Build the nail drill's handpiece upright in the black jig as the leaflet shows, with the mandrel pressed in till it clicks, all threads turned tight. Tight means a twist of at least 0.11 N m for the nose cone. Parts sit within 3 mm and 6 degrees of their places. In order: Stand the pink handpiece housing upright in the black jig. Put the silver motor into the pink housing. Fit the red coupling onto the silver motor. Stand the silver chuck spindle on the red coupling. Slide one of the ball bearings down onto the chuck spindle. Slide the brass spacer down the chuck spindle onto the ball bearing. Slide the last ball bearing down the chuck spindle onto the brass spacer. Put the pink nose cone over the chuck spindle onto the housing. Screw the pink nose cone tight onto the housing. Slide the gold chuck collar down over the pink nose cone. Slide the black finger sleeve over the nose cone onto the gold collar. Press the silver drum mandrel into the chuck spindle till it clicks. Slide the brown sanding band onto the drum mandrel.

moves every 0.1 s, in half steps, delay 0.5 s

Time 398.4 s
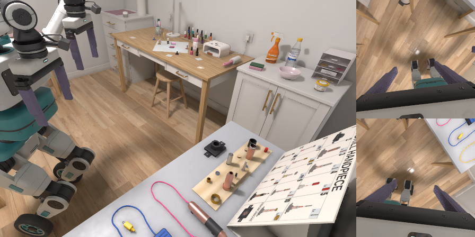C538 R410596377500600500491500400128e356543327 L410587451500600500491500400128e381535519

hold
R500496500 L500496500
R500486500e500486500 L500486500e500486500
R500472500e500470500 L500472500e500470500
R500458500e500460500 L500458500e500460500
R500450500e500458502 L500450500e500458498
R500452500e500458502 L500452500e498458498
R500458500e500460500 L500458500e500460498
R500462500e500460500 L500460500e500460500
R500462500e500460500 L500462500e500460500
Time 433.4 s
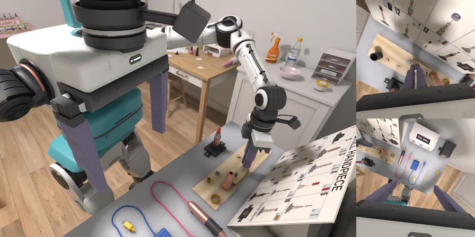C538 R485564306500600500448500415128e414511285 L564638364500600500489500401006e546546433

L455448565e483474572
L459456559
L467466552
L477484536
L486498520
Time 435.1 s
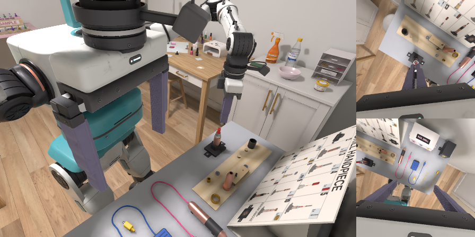C538 R485564306500600500448500415128e414511285 L545613393500600500489500401006e540533466

L500512500
hold
hold
L500500500
hold
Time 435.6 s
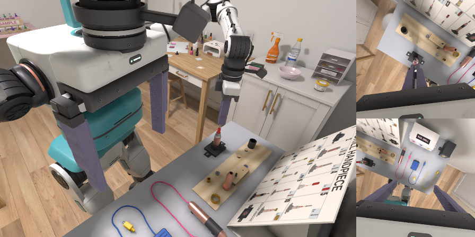C538 R485564306500600500448500415128e414511285 L544615392500600500489500401006e541534466

L500502500
L500508500
L500516500
L500512500
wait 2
L500502500500500500512
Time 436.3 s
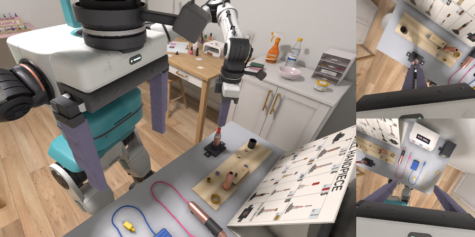C538 R485564306500600500448500415128e414511285 L544616392500600500489500401006e541534466

hold
hold
hold
hold
hold
L500488500500500500508
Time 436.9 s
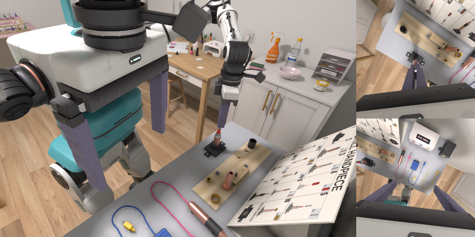C538 R485564306500600500448500415128e414511285 L544619392500600500489500401006e541535466

L500468500e492482504
L500442498e488474504
L500418494e486468500
L498412480e488466486
L497422460e491464462
L497462442
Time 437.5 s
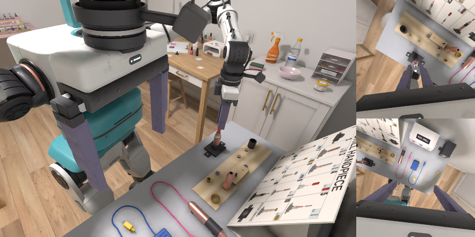C538 R485564306500600500448500415128e414511285 L544619393500600500489500401026e541535466

L495518432
L497560430
L497578436
L497584444e515526438
L497588450e513530444
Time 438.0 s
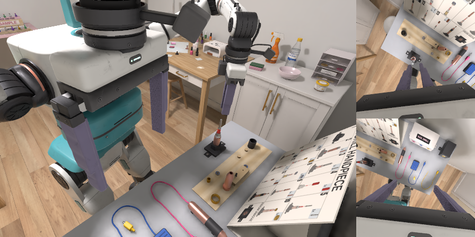C538 R485564306500600500448500415128e414511285 L544600389500600500489500401026e538526463

L499592460e513538450
L498596468e511542456
L498592476
L500580484
L500562492
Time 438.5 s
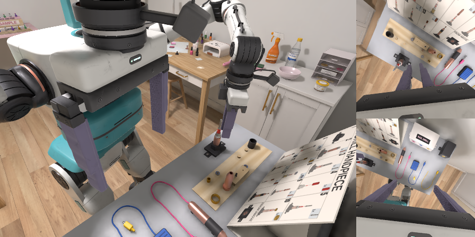C538 R485564306500600500448500415128e414511285 L542612370499600501489501401026e542530443

L500540498
L500522500
L500512500
L500506500
hold
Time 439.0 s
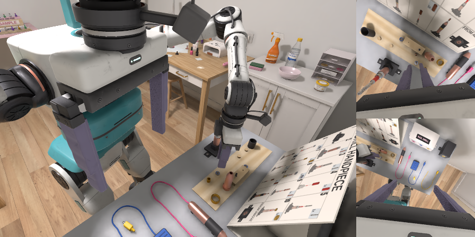C538 R485564306500600500448500415128e414511285 L542637362500600501489501401026e544541431

hold
hold
hold
hold
L498512500
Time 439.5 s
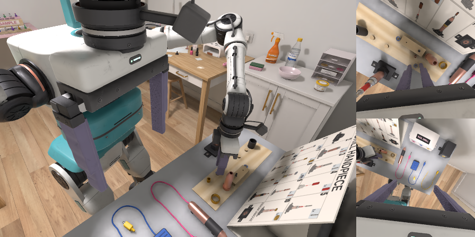C538 R485564306500600500448500415128e414511285 L542643362500600500489500401026e545545430

L498522500
L498524500
L500522500
L500516500e500504496
L500508500e498496494
L500504500e500500500
Le500500502
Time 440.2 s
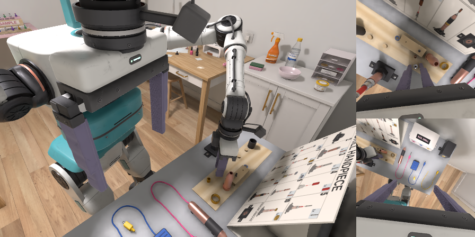C538 R485564306500600500448500415128e414511285 L542646362500600500489500401026e545546430

hold
L500498500500500500473
hold
L500500500
hold
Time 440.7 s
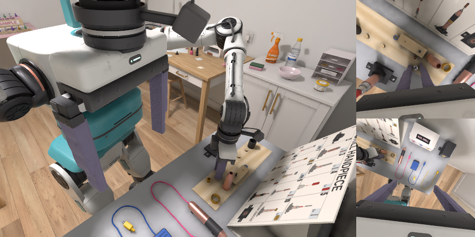C538 R485564306500600500448500415128e414511285 L542649362500600500489500401026e545547428

hold
hold
L500480502
L500456504
L502432510
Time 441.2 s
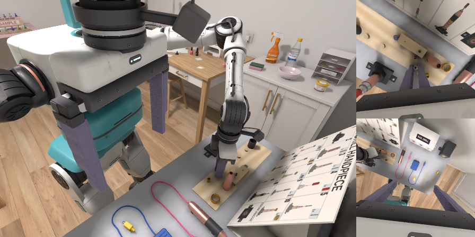C538 R485564306500600500448500415128e414511285 L542649362500600500489500401014e545547428

L504418520
L505412536e493452550
L509416548e491454560
L511424558e491464570
L511430566e489472574
L511432568e485476576
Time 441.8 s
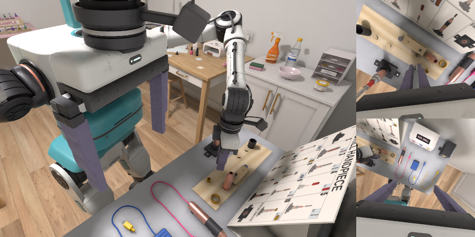C538 R485564306500600500448500415128e414511285 L542638363500600500489500401014e545543432

L511434568
L511446562
L509464552
L506490532
L504510514
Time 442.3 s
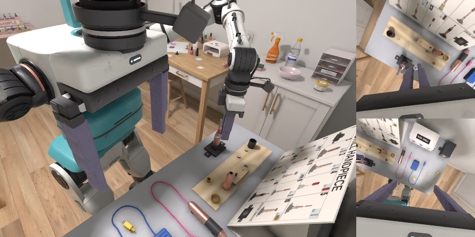C538 R485564306500600500448500415128e414511285 L545616379500600499489499401014e543532450

L502516506
L500510502
L500504500
hold
hold
